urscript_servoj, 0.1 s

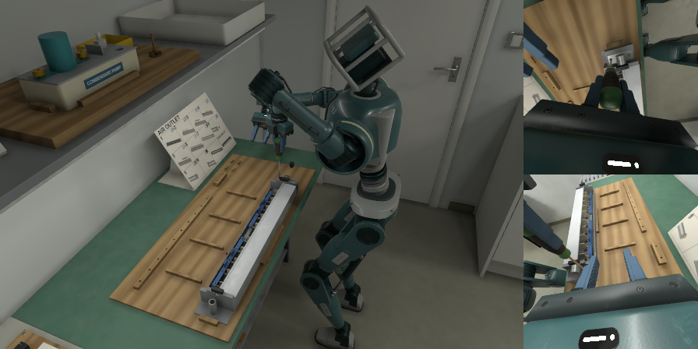R joints 53 42 -56 106 -75 56 -44, 440 -19 1017, 0 87 -50, 100 0 0, 44. L joints 135 15 -122 120 124 -58 144, 327 40 1038, 0 0 -100, -88 47 0, 29. Torso joints 417. Base. Camera -116 1262 1828, 32 -75 -58, -93 -37 -3
servoj([0.9329, 0.7326, -0.9801, 1.8539, -1.3085, 0.9794, -0.7751]) # right
rq_move(152) # right
servoj([2.3485, 0.2675, -2.1376, 2.0959, 2.1604, -1.0081, 2.5105]) # left
rq_move(188) # left
set_torso([0.417])
set_base([0.000, 0.000, 0.0000])

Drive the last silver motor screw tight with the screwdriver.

servoj([0.9332, 0.7313, -0.9803, 1.8509, -1.3078, 0.9803, -0.7762]) # right
servoj([2.3367, 0.2646, -2.1459, 2.0936, 2.1553, -1.0049, 2.5090]) # left
rq_move(255) # left
set_base([0.000, 0.000, -0.0001])
